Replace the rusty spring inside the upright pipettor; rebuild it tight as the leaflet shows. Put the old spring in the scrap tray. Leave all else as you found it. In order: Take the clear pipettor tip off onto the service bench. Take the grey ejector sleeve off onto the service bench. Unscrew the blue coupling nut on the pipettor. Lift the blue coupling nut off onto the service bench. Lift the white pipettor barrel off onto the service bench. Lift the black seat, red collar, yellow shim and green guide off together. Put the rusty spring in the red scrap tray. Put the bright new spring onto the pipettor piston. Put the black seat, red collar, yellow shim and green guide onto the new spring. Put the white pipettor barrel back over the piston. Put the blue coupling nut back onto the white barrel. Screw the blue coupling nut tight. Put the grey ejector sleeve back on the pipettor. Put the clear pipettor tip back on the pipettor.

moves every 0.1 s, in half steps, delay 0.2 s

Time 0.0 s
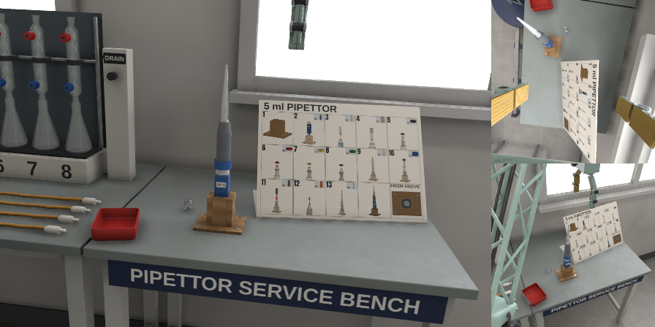C516 R531508511500600500513500599176e452367444

hold
B497500500
B488500500
B475500500
B463500501
B454500501
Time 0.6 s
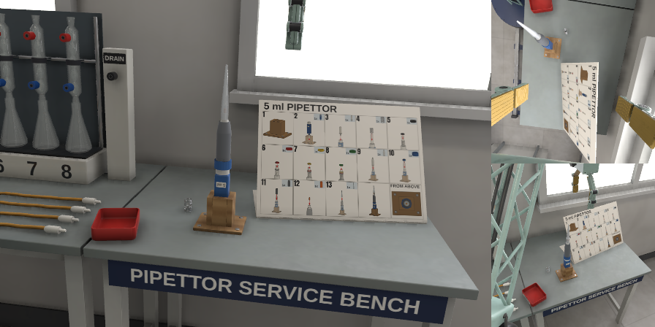C516 R528508512499600500513500599176e450367444

B447500500
B442500500
B440500501
B442500501
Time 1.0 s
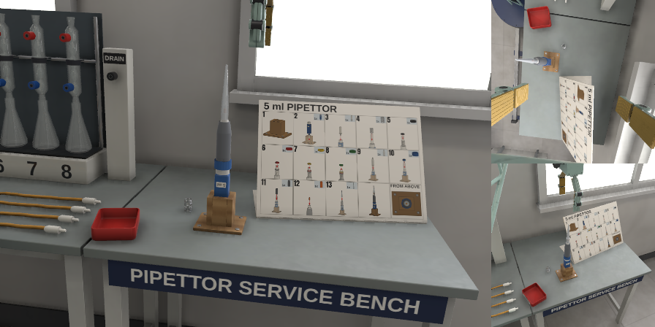C516 R503508515500600500513500599176e424367448

B446500500
B452500500
B460500501
B470500501
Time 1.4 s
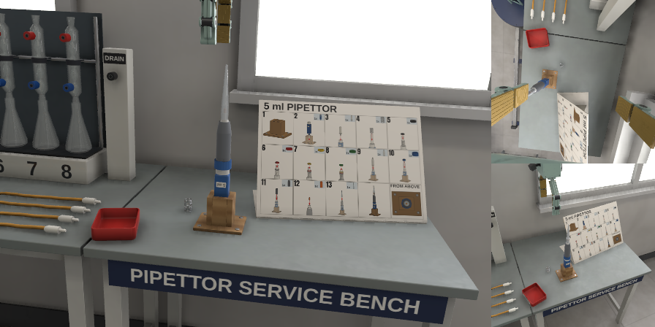C516 R481508518500600500513500599176e405367451

B482500500
hold
hold
hold
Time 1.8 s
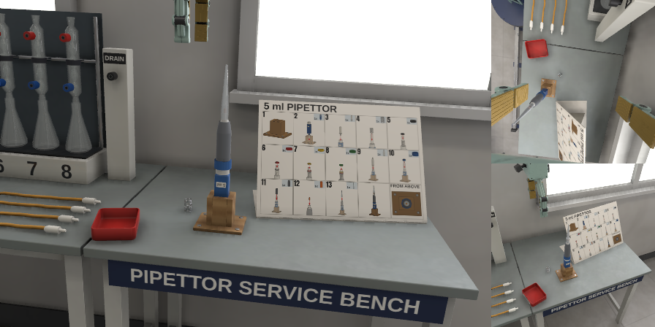C516 R469507520501600500512500599176e390366452

hold
hold
R501502497500500500460
R508514483500506500460
R517528464500512500460
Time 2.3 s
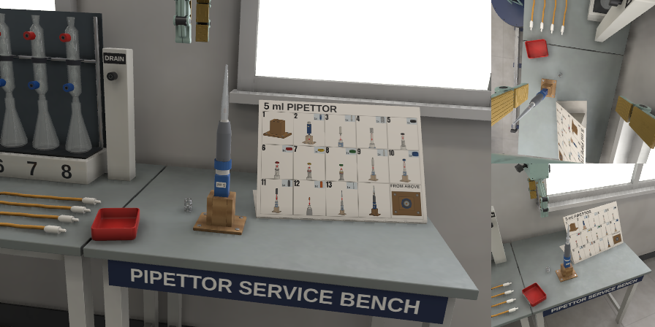C516 R470508520500600500512500599176e391367452

R528542444500516500460
R534550433500518500460
R536554428500520500460
R536554428500522500460
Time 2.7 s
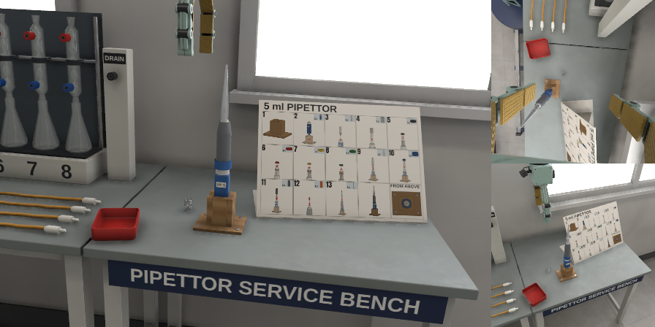C516 R474515511500600500522500598140e396368449

R533552431499520498460
R533548436499518498460
R524536450499516498472
R517524464497510499500
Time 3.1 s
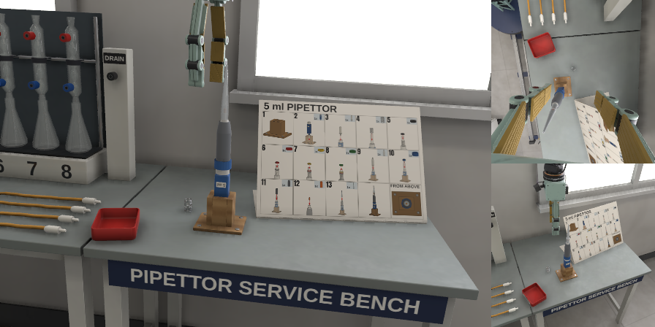C516 R481525497499600501535500594090e402370444

R506512484497504499500
R503504497
hold
hold
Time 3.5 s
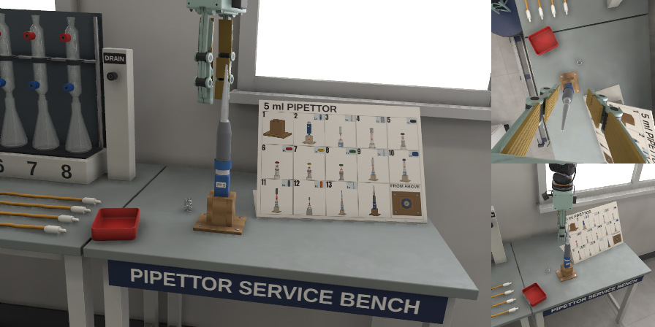C516 R485531489499600501543500590062e407372441

R515518485499500498500
R529534472
R532538469
R525528476
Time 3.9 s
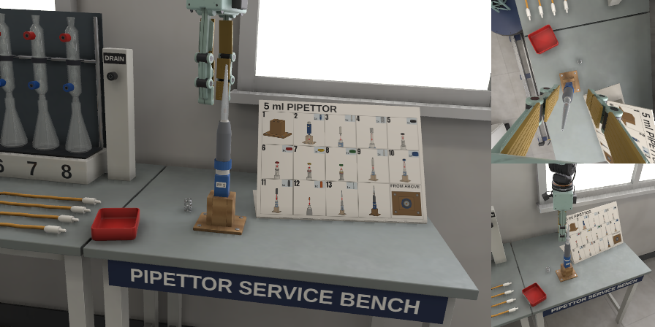C516 R486532488500600500543500590062e408373441

R513514486
R505504496
hold
R500500500499500498460
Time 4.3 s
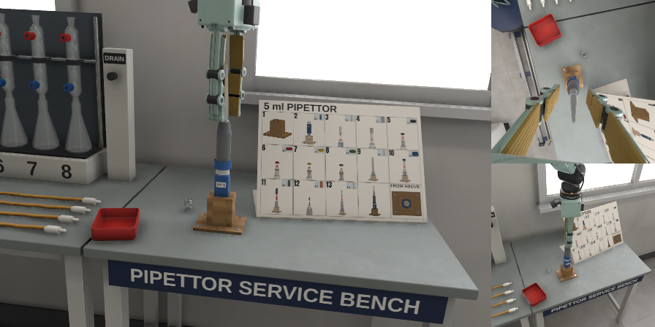C516 R492539482500600500543500590062e414377440

R500500500500500500460
R498500501500500500460
R500500500500500500460
R500500500500500500464
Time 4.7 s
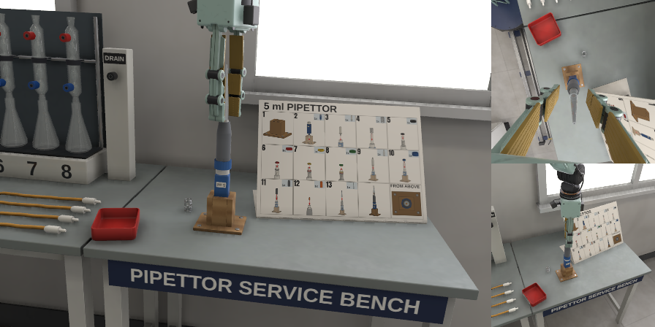C516 R492539482500600500543500590052e413376440

hold
hold
hold
hold
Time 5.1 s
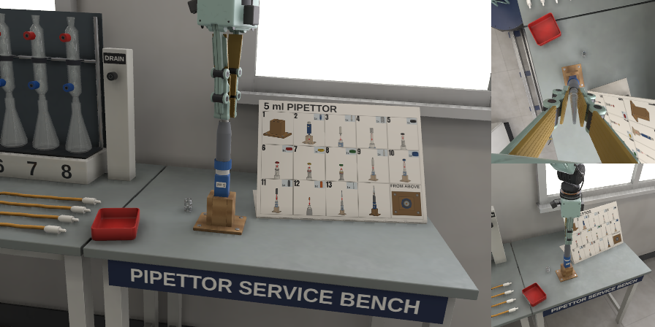C516 R492539482500600500543500590015e413376440

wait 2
R500496500
R500494500
R501490502
R501486502
R500484500
R500482500
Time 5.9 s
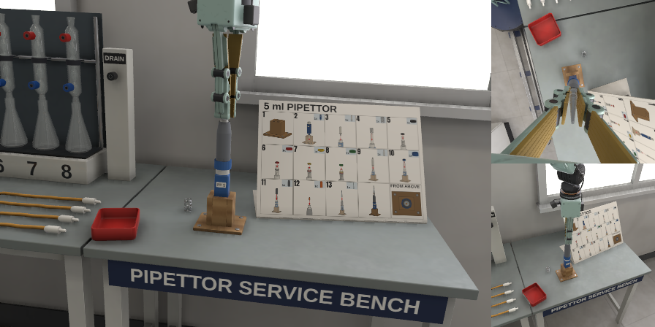C516 R492539482500600500543500590015e413376440

R500482500
R500490500
hold
hold
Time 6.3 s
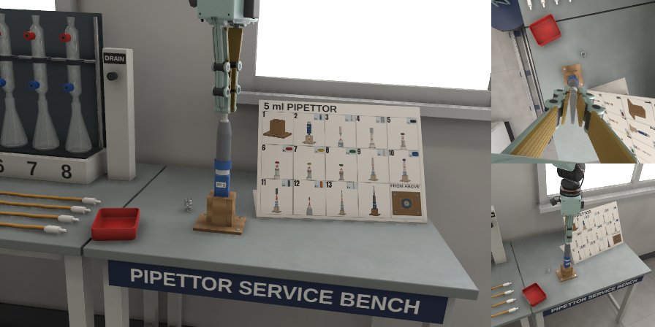C516 R492535482501600500543499590015e412375439

hold
hold
R500484500
R499466498500502500500
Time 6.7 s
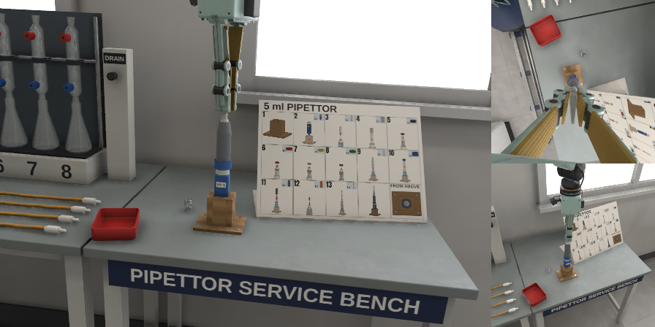C516 R492535482500600500543500590015e412375439

R498454490500504500500
R501458478500508500500
R503488457498510501500
R504528444498512501500
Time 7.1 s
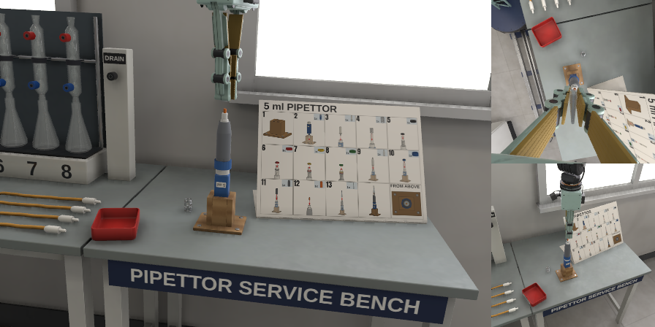C516 R492526480501600500546499589015e408370436

R505562441500514500500
R504578444500514500500
R503590451500516500500
R503594457497516499500
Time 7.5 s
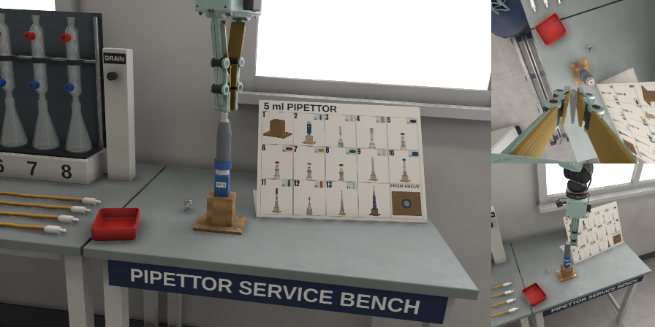C516 R492538468500600501555499584015e413373431

R502596464497514499500
R503596471499516498500
R501598473499516498500
R501598478499516498500
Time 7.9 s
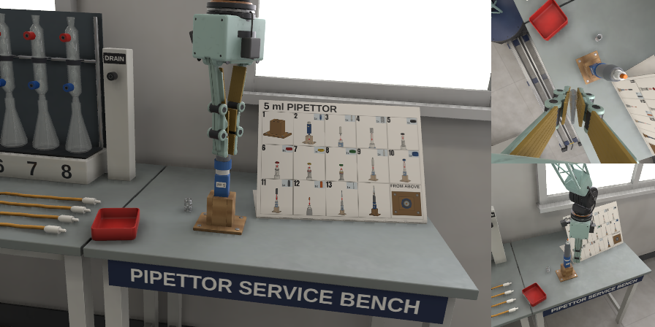C516 R493559459499600500565501576015e424383431

R502600484501516497500
R501600487501514497500
R500598489501514497500
R501594493499514498500
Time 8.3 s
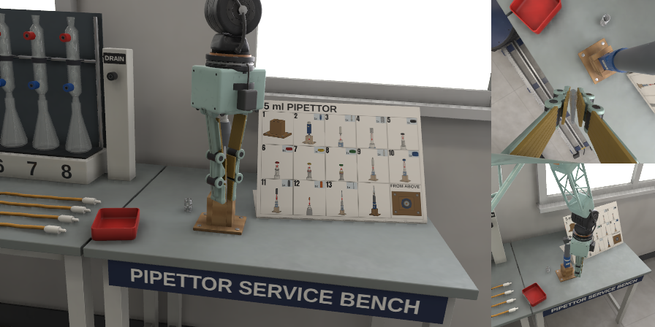C516 R493581455499600500573501568015e436396433

R500574496499512498500
R499552498501508497500
R500532500
R500522500
